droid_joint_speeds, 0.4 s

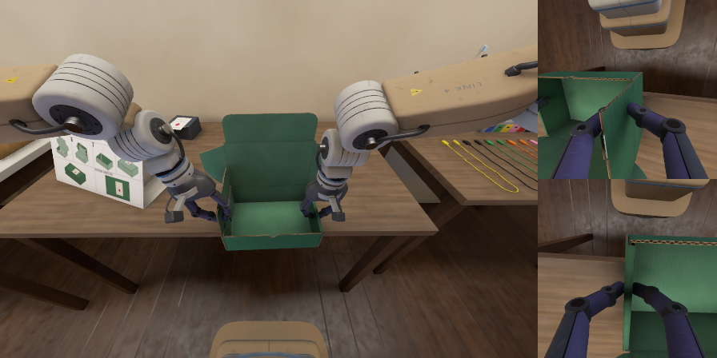R joints 119 11 -115 103 -65 15 89, 402 -130 69, 9 1 -100, -3 100 0, 5, tips 0 -10 146, 0 11 146. L joints 111 31 -93 116 -70 15 92, 362 119 116, 2 -31 -95, -4 95 -31, 0, tips 0 6 146, 0 -9 147. Torso joints 392. Base. Head 0 44. Camera 115 0 485, 72 0 -70, 0 -100 0

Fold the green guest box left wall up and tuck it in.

[-0.02, 0.00, -0.01, 0.01, 0.01, -0.02, 0.01, 1.00, 0.000, 0.035, -0.025, 0.000, -0.051, -0.038, -0.28, 0.58, 0.20, 0.26, 0.46, -0.10, -0.21, 0.93, 0.000, 0.028, 0.006, 0.000, -0.040, 0.011, 0.000, 0.000, 0.000, 0.000, 0.00, 0.00]
